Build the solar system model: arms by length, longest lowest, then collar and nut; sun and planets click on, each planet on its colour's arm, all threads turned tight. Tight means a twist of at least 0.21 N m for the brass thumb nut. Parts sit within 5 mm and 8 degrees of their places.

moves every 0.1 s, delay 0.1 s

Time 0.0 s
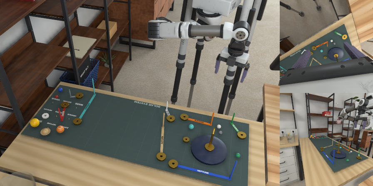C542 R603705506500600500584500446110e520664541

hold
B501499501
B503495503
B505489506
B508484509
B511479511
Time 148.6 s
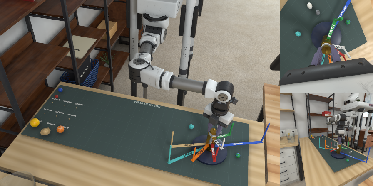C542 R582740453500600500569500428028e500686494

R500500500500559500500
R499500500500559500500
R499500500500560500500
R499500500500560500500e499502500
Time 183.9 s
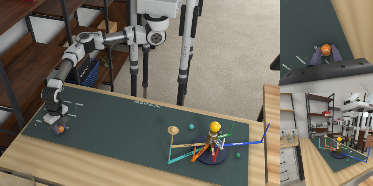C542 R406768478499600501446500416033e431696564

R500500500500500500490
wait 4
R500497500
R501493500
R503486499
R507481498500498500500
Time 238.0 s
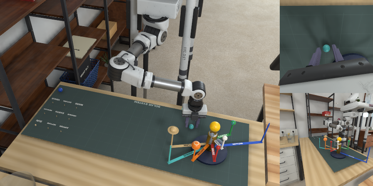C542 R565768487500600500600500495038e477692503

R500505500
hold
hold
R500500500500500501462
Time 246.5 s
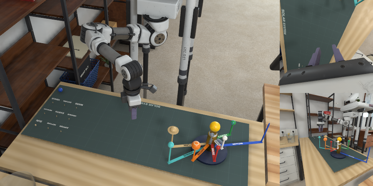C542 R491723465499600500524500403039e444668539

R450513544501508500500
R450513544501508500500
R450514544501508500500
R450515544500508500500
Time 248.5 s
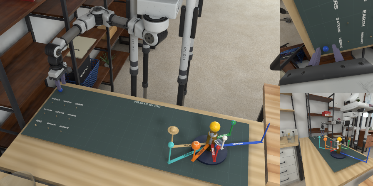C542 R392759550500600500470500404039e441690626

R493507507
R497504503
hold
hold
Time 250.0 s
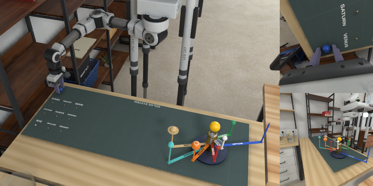C542 R389768552499600501469501405039e441695626

hold
hold
R500500500500500500461
hold
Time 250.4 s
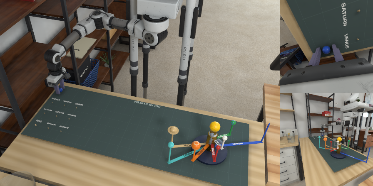C542 R389770552499600501469501405039e441695626

hold
hold
hold
hold
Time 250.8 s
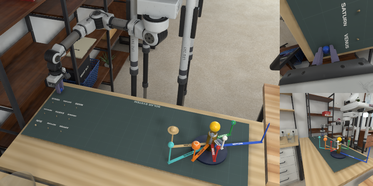C542 R389770552499600501469501405023e441695626

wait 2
R500497500
R500493500
R502486499
R506480497
R517474492500499500500
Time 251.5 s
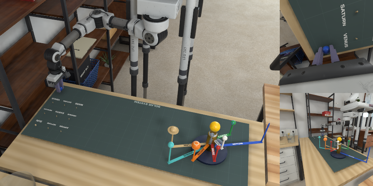C542 R390766552499600501469501405023e441692626

R531471486500498499500e503489505
R545472480500498499500e503487504
R554475476500497500500e502487502
R559478473500497500500
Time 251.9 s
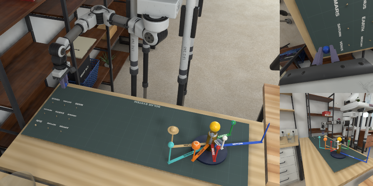C542 R401755547500600501471501404023e442688628

R561481472500497499500
R562483473500497499500
R563485473500497499500
R563486472500497499500
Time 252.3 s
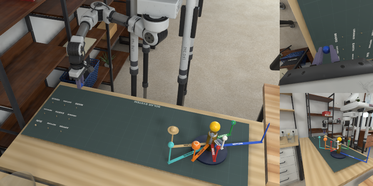C542 R430746535499600501475501403023e440681624

R563487472500497499500
R563488473499497499500
R563489473499497499500
R564490473500496499500
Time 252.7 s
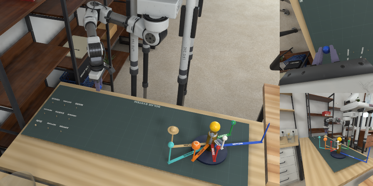C542 R456741524499600500479500402023e435677611

R564490473500496500500
R564490474500497500500
R564490474500497499500
R564491474500497499500
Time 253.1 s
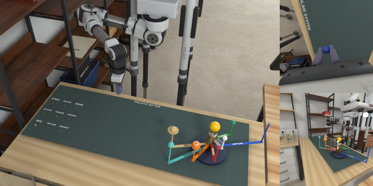C542 R483736514499600501484501401023e432670585

R564492474499497499500
R564492475499497499500
R564492475500497499500
R564492475500497499500
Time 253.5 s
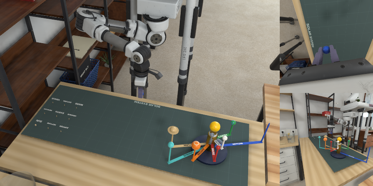C542 R506733505500600501488501401023e436666562

R565493476500496500500
R565493476499496500500e539507431
R564494476499497499500e543514436
R564495476500497499500e548509443
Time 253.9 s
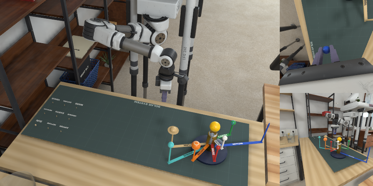C542 R533730495499600501493501400023e451663532

R565494477500497500500
R566494477499497500500
R565494477499497499500
R564495477500496499500
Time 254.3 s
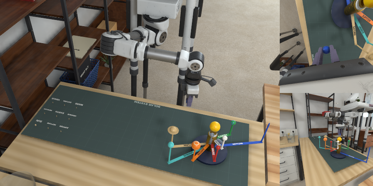C542 R561728486499600501497501400023e473664510

R565496477500496500500
R565496477499496500500
R565496478499497499500
R565497478499497499500
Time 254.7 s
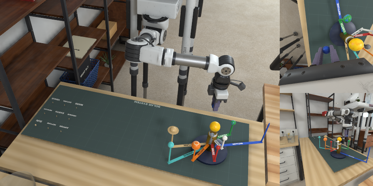C542 R591726476499600501503501400023e507666497

R565498477499497499500
R566498477499496500500
R564499478499496500500
R559500481
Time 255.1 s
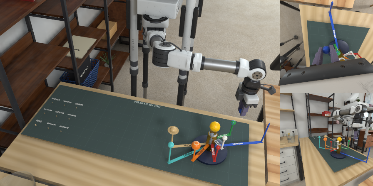C542 R619725467499600501508501400023e537670496

R550501483499498499500
R538502486499498499500
R526503489499498500500
R515504492
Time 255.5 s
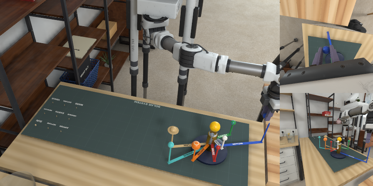C542 R637725462499600501510501401023e556673501

R507504496
hold
R500500499
hold
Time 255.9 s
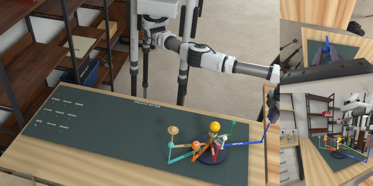C542 R642727460499600500511500401023e563675505

hold
R500503499
R500507499
R500509500
R500508500
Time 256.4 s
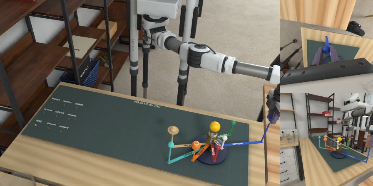C542 R642729460499600500511500401023e563676504

R499507500
R499506500
R500506500
R501506500
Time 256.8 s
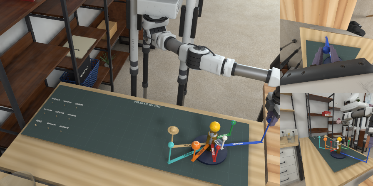C542 R641731460499600500511500401023e562677504

R500507500
R500507500
R499507500
R498510499
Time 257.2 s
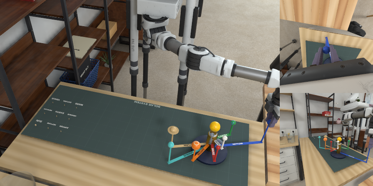C542 R642733460499600500511500401023e562678503

R496511499500500500500
R494513499
R493514499
hold
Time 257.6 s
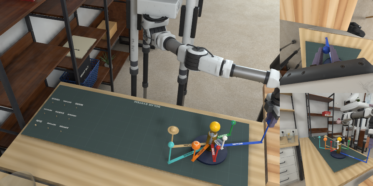C542 R642733461501600499512499401023e560678502

R493514499
hold
hold
R495510499
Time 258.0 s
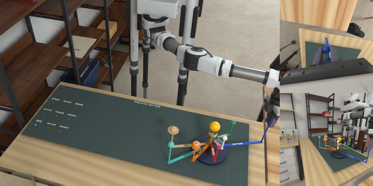C542 R642733461502600499512498401023e559678502

R497507499
R499503499
R499500500
R499499500
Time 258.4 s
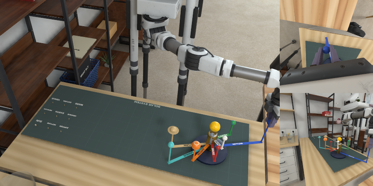C542 R641733460500600499511499401023e561678503

R499498499
hold
hold
R500498500500500500513
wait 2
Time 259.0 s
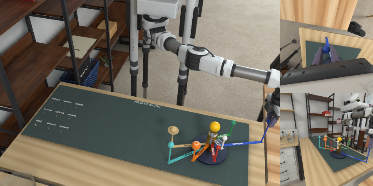C542 R641733460499600499511500401023e561678503

hold
hold
hold
R500499500
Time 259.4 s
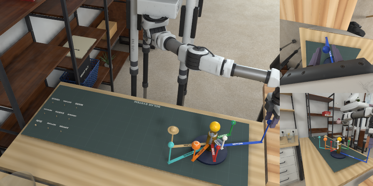C542 R642732460499600500511500401036e562678503

R500493500
R500485500
R500474500
R500466500
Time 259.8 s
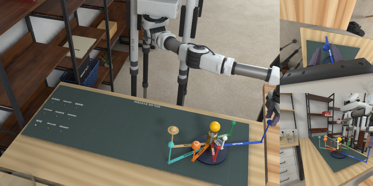C542 R641728460499600500511500401036e562676504

R500461500
R500462500
R500469500
R500479501
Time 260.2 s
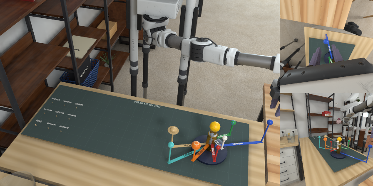C542 R642711460499600500511500401036e567669508

R500490500
hold
hold
hold
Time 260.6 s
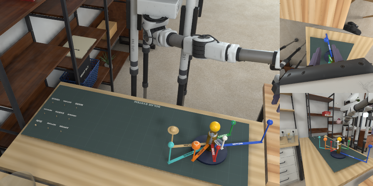C542 R642708460499600500511500401036e568668510

hold
hold
hold
hold
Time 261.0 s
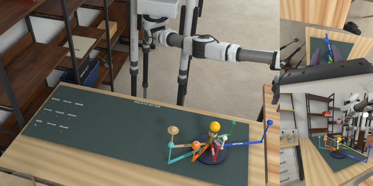C542 R641708460499600500511500401036e568668510

hold
hold
hold
hold
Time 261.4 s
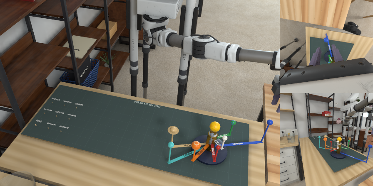C542 R641708460499600500511500401036e568668510

done
